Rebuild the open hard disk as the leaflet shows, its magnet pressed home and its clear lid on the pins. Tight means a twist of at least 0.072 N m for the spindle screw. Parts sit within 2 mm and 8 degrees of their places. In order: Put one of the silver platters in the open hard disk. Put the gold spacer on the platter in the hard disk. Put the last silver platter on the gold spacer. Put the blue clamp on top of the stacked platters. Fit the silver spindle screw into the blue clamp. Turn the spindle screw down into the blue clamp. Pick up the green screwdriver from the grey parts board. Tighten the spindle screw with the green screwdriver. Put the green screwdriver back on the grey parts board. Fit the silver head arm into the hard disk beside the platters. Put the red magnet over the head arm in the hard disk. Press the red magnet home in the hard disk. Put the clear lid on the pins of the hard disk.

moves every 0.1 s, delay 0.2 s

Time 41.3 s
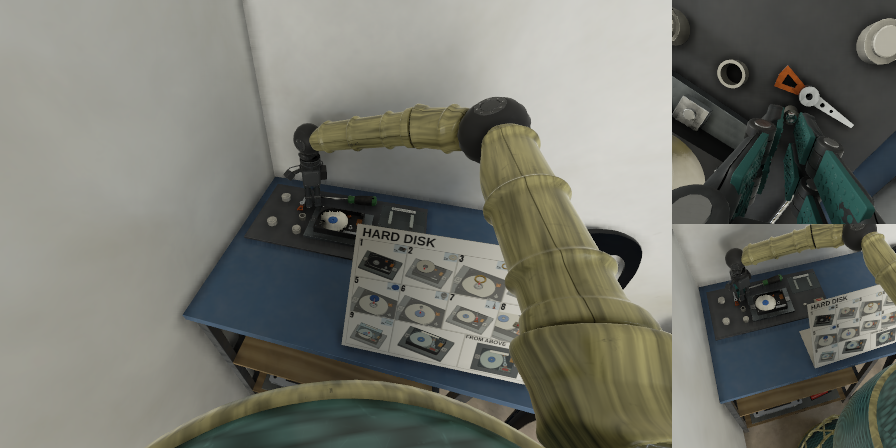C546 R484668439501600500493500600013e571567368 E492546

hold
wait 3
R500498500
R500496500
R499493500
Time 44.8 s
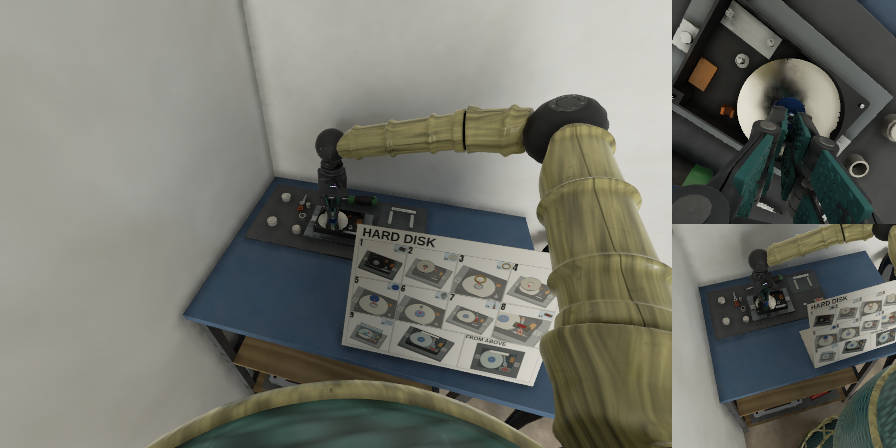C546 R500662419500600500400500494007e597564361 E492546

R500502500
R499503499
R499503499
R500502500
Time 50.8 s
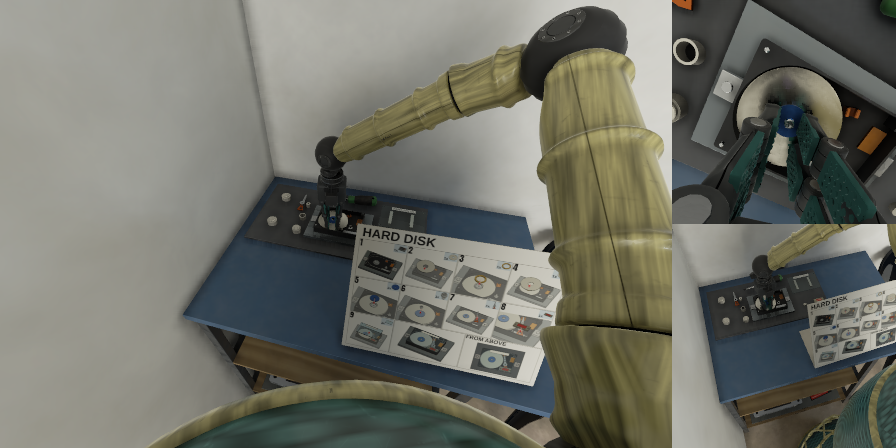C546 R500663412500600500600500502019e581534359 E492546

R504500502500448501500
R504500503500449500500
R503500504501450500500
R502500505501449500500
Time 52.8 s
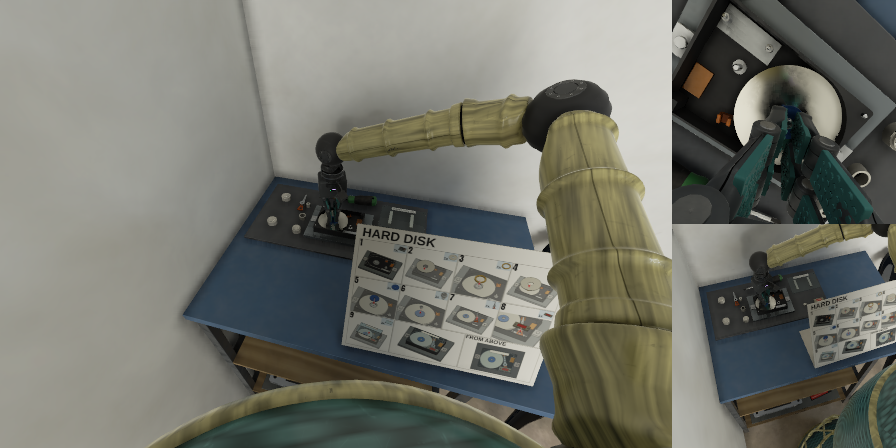C546 R500664418501600499400501493007e594558361 E492546

R505499498500548500500e498485498
R505499497500552500500
R504499496500551499500
R503499496499551499500
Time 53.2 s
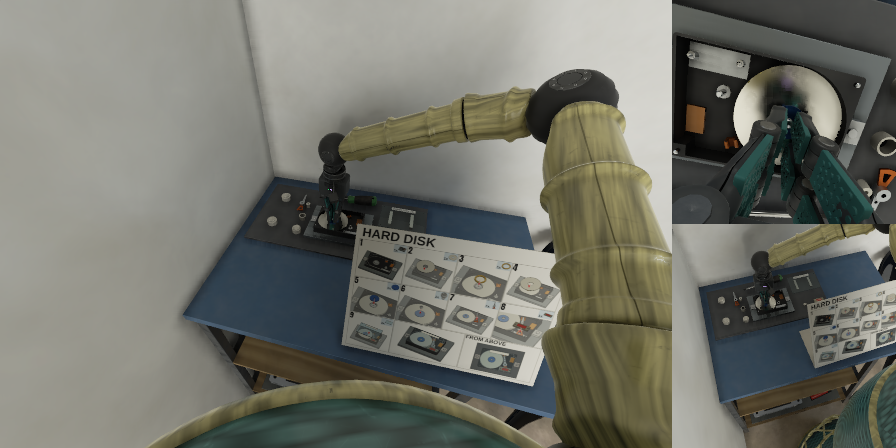C546 R502664417500600500410500543007e594554361 E492546

R502499495499551500500
R501499494499551500500
R500499494499552500500
R499499494499551500500
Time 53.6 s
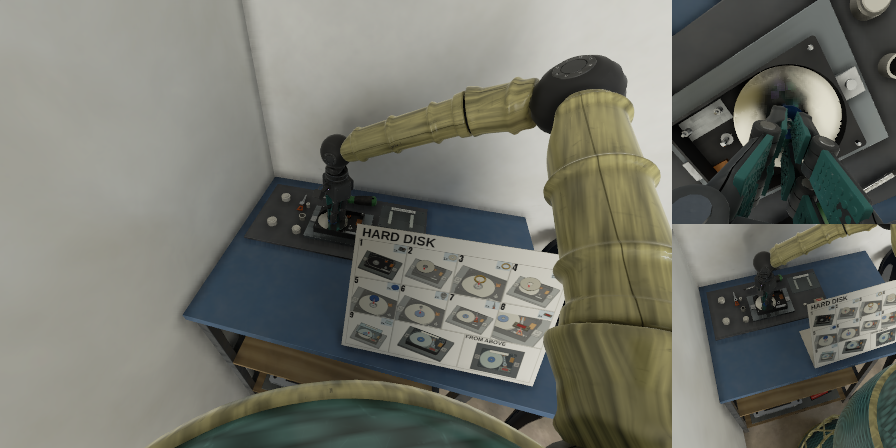C546 R503664415500600500473500596007e592548360 E492546

R498499494499551500500
R497499494500551500500
R496499495500551500500
R495499496499551500500
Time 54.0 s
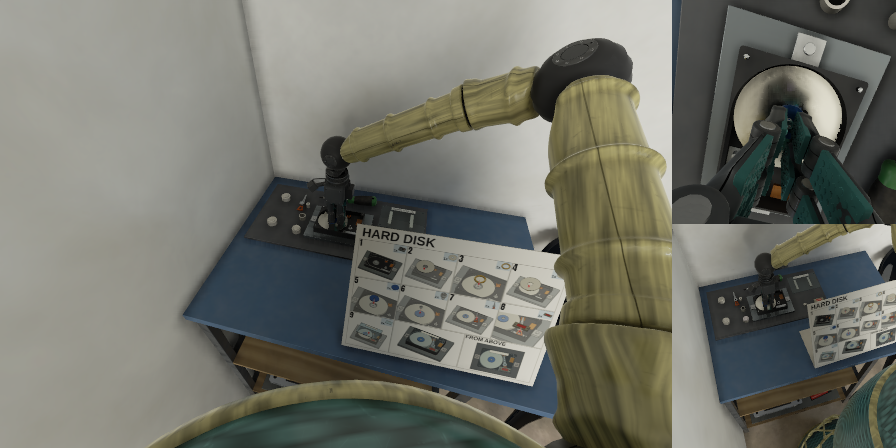C546 R503664413500600500547500588007e589542359 E492546

R494499497499552500500
R493499497500553501500
R493499499500554501500e480482498
R493499500500554500500e477482498
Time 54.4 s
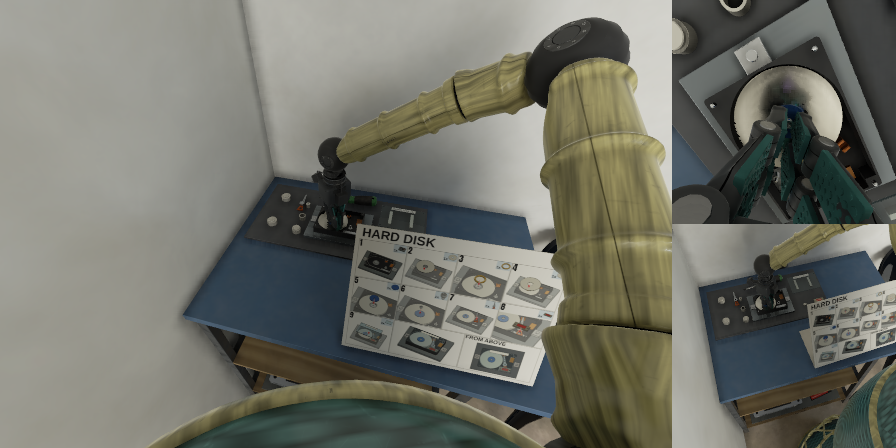C546 R501664412500600500596500529007e583536359 E492546

R493499501500555500500e476483498
R493499502500556500500e475482497
R494499504500556500500
R494499505500557500500
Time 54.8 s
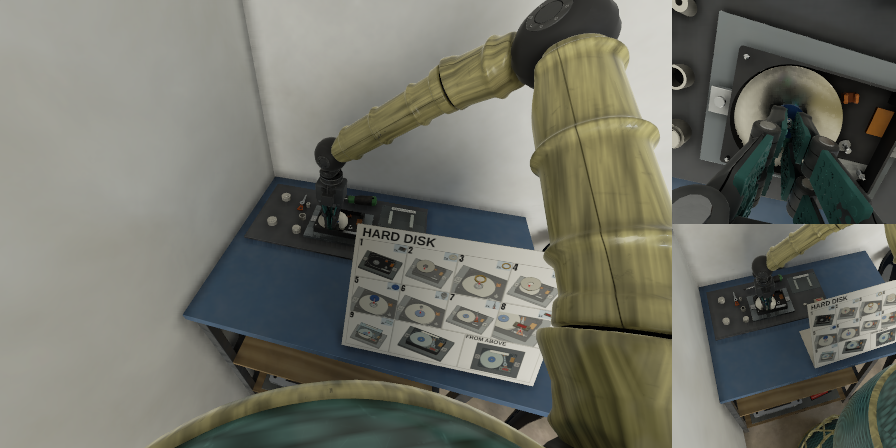C546 R499663412500600499587500451007e573528358 E492546

R496499506500557500500
R497499505500549499500
R498499503501529499500
hold
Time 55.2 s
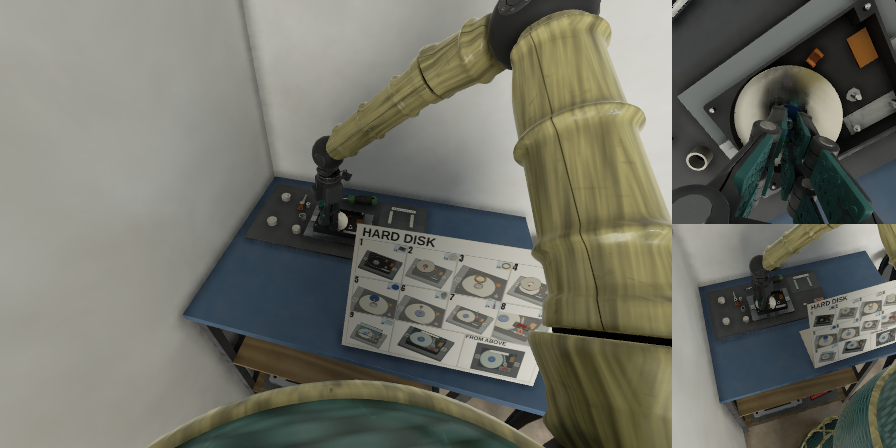C546 R497663414500600499526499403007e562522357 E492546

hold
R500499501500500500511
hold
hold
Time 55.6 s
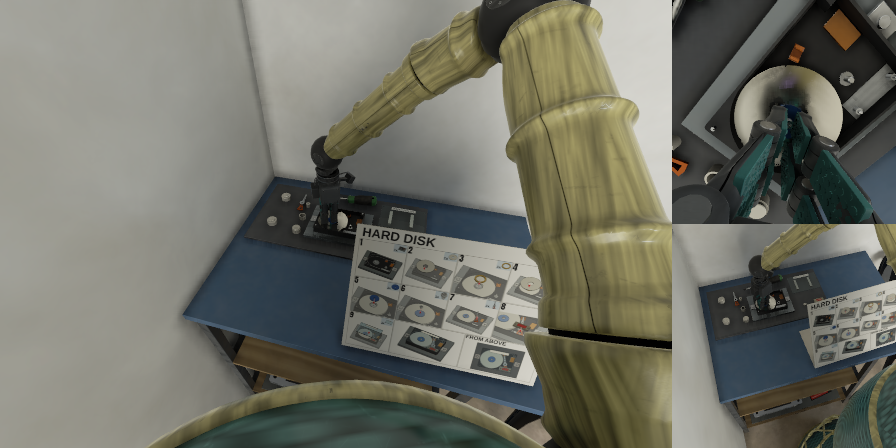C546 R497663414500600500517500401009e560521356 E492546

hold
R500500499500499500500
R500499497500482500500
R501498496500459501500
R503498495500445501500e529515504
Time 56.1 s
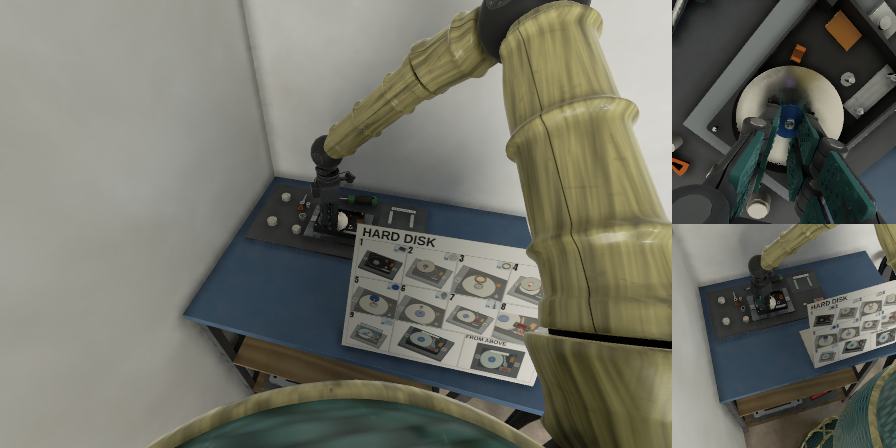C546 R497663414500600500517500401019e560521356 E492546

R505500495500442500500e528516504
R504499496500442500500e527518504
R504500497500443500500e526518503
R506500499500444500500e524517502
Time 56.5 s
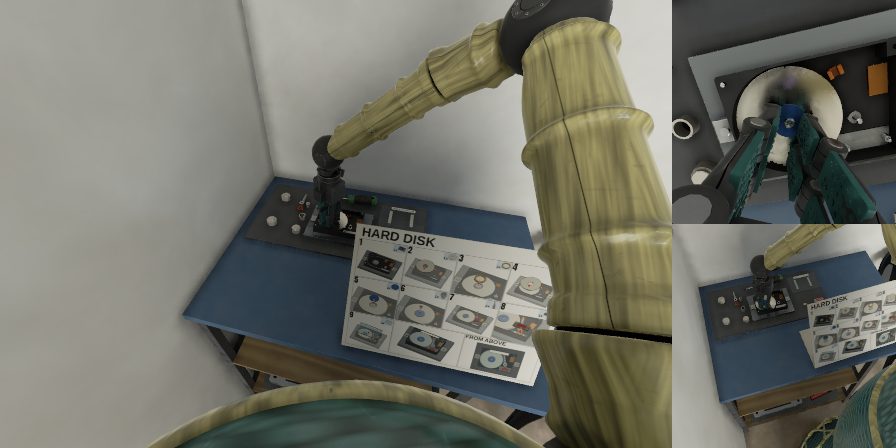C546 R498663412500600500584500445019e574528358 E492546

R506500500500446500500e525520502
R505500501500447501500e526523502
R505500501500447501500e522521502
R505500503500447500500
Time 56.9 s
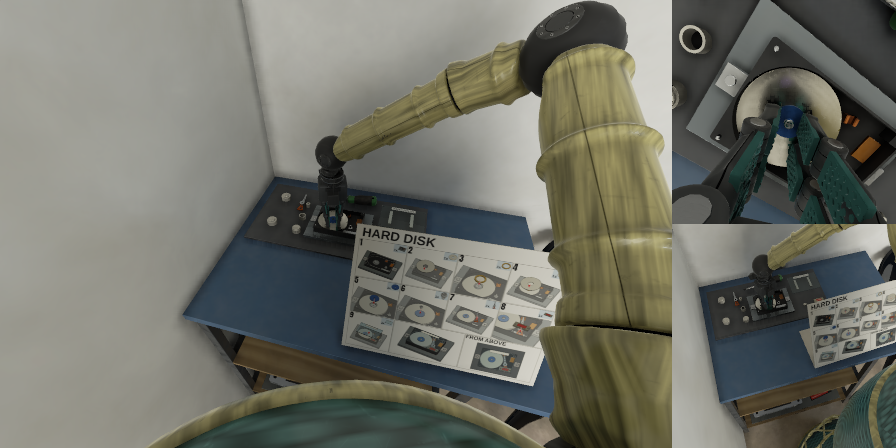C546 R501662412501600500597500525019e585537359 E492546

R503500503501448500500
R502500504501449500500
R502500505500449500500
R501500505500449500500
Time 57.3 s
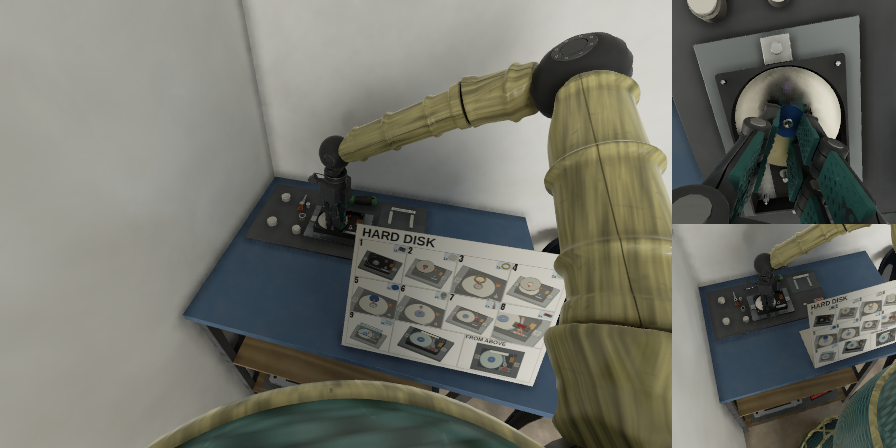C546 R502663413500600500560500580019e590542359 E492546

R500500505500449500500
R499500505500448500500
R498500505500449500500
R497501504500449500500
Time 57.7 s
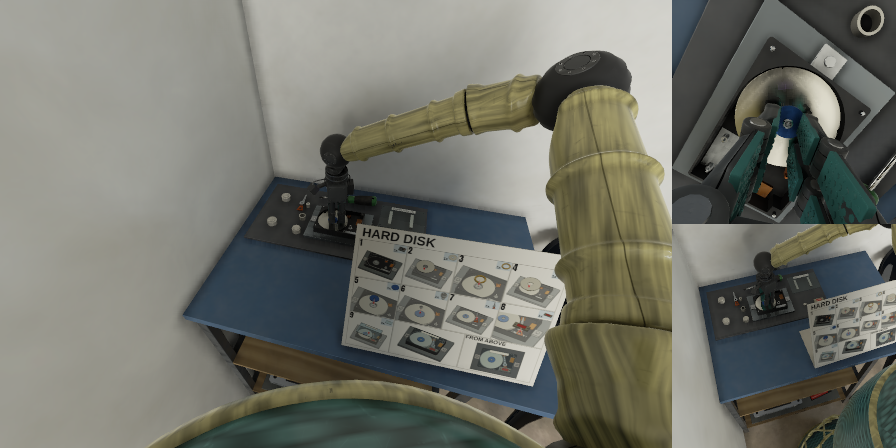C546 R503663415500600500479500598019e593549360 E492546

R496501504500449501500
R496500504501449500500
R495500502501450500500
R495500501500454500500
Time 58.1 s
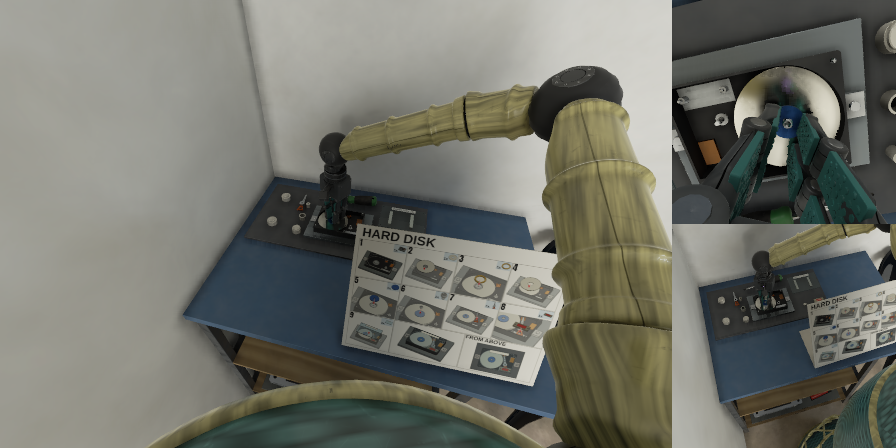C546 R502663417500600499417500556019e594554360 E492546

R496501500500461500481
R497501500500476500500
R499500500500490500500
hold
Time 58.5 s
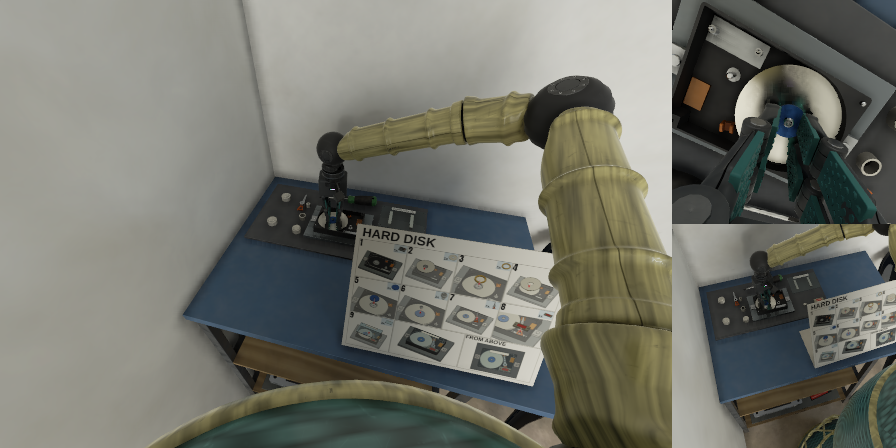C546 R500664418500600500400500497012e594557361 E492546

hold
R502499500500516500500e496488499
R504499499500538500500
R505499498500550500500
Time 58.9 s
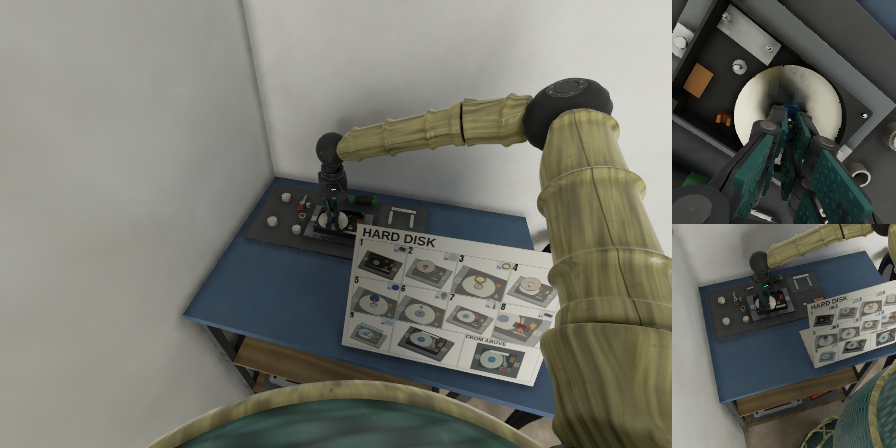C546 R500664418500600499400500495007e593555361 E492546

R505499497500552500500
R504499496500551499500
R503499496499552499500
R502499495499552500500
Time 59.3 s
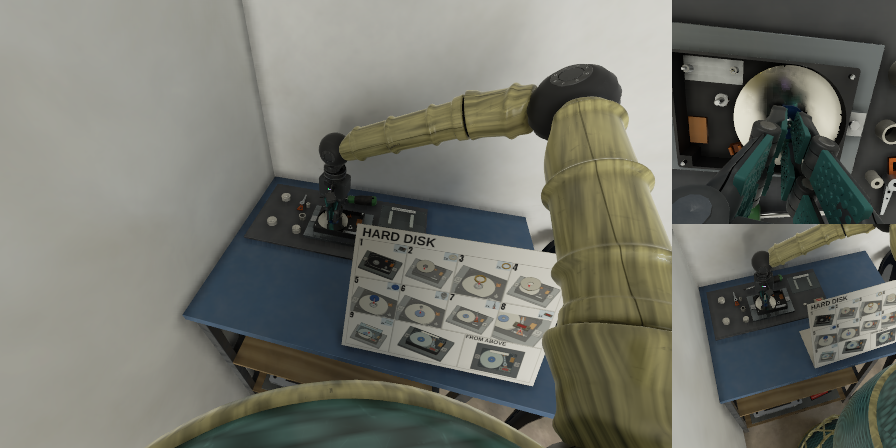C546 R502664417500600500421500562007e593550360 E492546

R501499495499552500500
R500499494500551500500
R499499494500551500500
R498499494499551500500e489485499
